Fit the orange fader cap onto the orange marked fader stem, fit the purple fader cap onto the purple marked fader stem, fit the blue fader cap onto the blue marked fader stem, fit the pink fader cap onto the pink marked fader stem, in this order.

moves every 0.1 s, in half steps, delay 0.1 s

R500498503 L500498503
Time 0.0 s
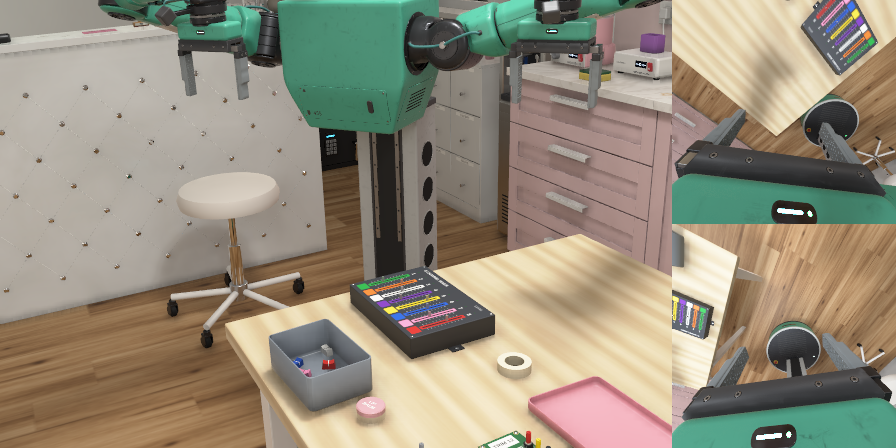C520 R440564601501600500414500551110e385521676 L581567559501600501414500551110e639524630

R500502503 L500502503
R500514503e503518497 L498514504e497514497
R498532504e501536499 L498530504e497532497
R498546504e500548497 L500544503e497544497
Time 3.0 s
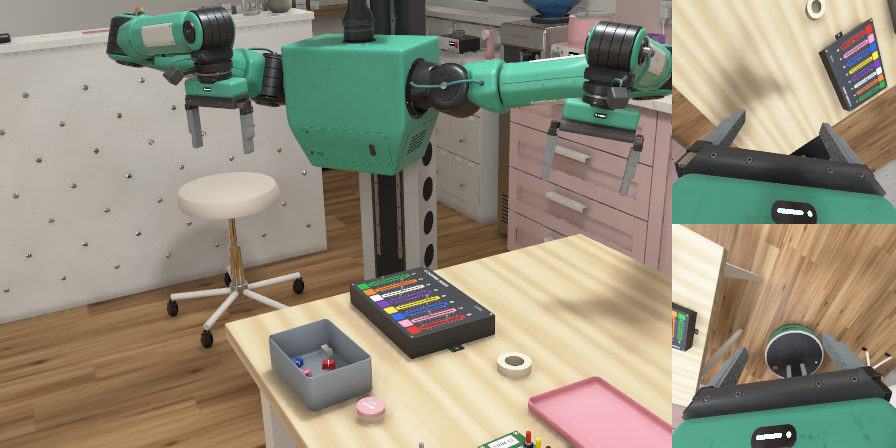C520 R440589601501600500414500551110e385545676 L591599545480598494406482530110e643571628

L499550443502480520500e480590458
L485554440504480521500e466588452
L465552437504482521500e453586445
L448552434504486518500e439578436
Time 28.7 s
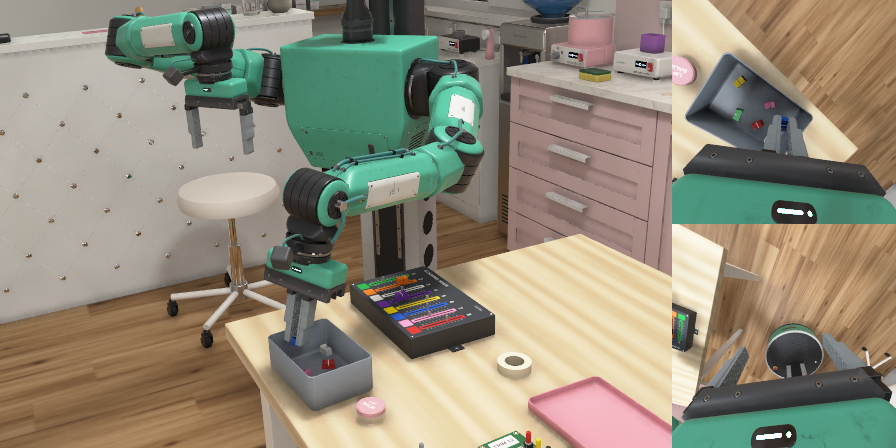C520 R440589601501600501414500551110e385546676 L476634501481598492418488555009e543591580

L593486549497530494500
L602500555497532494500
L599504558497532494500
L599504558496532496500
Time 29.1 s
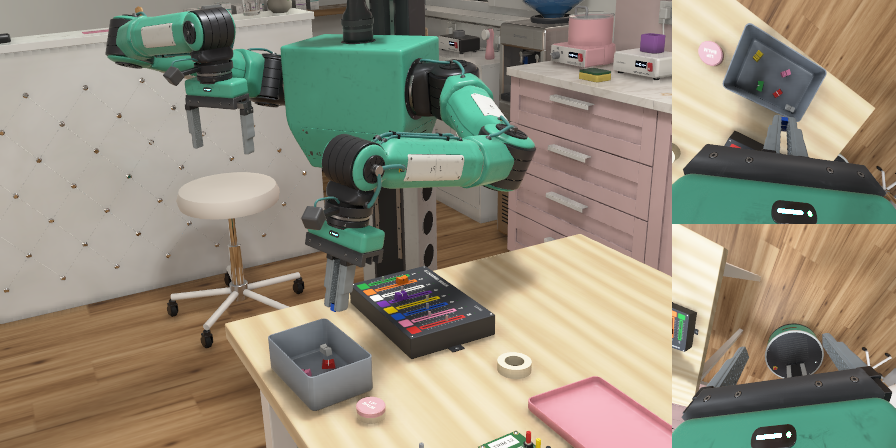C520 R440589601501600501414500551110e385546676 L493627510483598492429493570009e567593579

L599504555496532496500
L599506555496530496500e605504532
L591510549496528496500
L575520542496526496500
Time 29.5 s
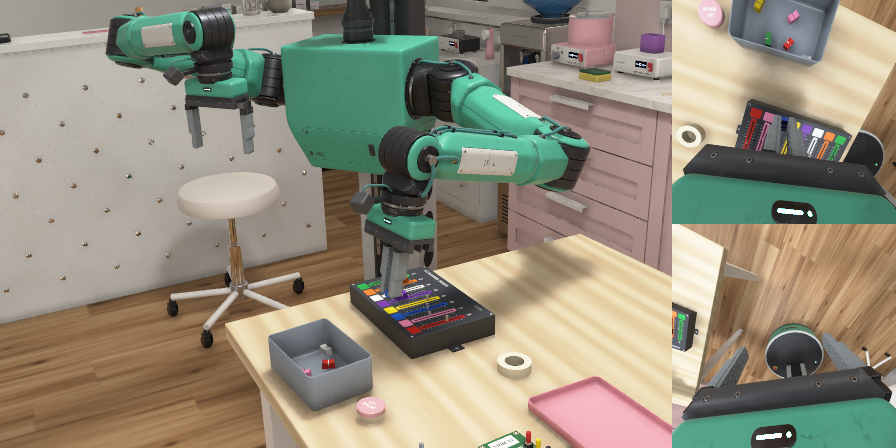C520 R440589601501600501414500551110e385546676 L514629522484598492447498585009e592595585

L546526528497518497500
L521524513499510499500
L504518504
hold
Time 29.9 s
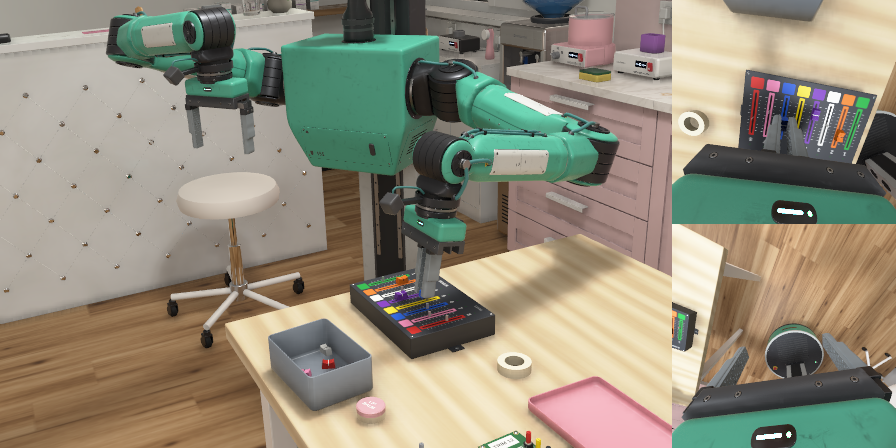C520 R440589601501600501414500551110e385546676 L525633527485599492459501591009e604597590

hold
hold
L501500504
L501504504
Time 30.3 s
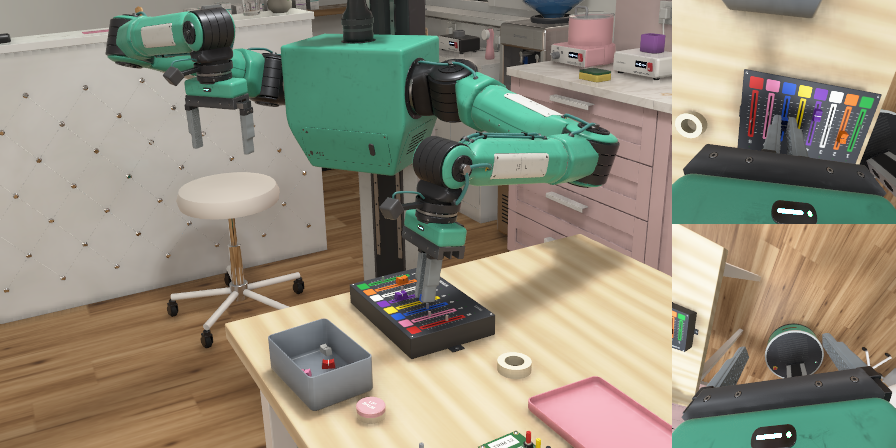C520 R440589601501600501414500551110e385546676 L525635527485599492459501591009e604597590

L501506504500498500500
L500504503
L500504503
L500508503
